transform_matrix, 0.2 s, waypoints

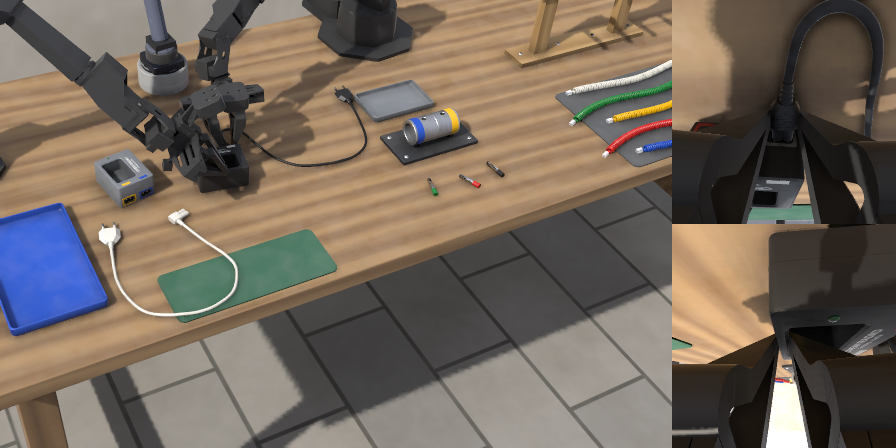R 351 -63 848, 20 68 -70, -96 29 1, 7. L 273 -10 824, 31 -6 -95, 24 97 1, 18. Camera 1464 -692 1910, -57 46 -68, 58 82 6
right matrix: -0.206 -0.957 0.202 0.351 -0.670 0.289 0.684 -0.063 -0.713 0.005 -0.701 0.848; gripper: 0.007
left matrix: -0.922 0.235 0.307 0.273 0.227 0.972 -0.064 -0.010 -0.314 0.011 -0.949 0.824; gripper: 0.018

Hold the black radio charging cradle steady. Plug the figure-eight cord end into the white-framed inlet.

right matrix: -0.210 -0.956 0.205 0.352 -0.667 0.293 0.685 -0.063 -0.715 0.007 -0.699 0.848; gripper: 0.000
left matrix: -0.921 0.239 0.307 0.277 0.230 0.971 -0.067 -0.012 -0.314 0.009 -0.949 0.823; gripper: 0.008
